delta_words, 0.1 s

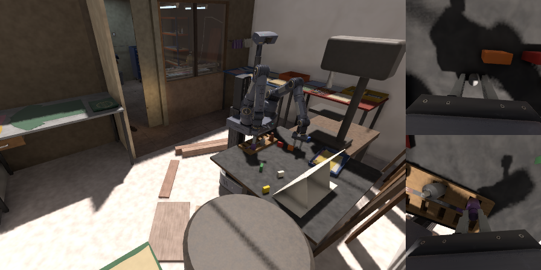R 405 862 1358, 0 100 1, -42 1 -91, 19. L 777 940 1398, 0 100 0, -78 0 62, 36. Base. Camera 1759, 0 51 86, 100 0 0

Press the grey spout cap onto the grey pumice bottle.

R down 1 close 19 L right 0 tipaway 0 close 36 B500500500
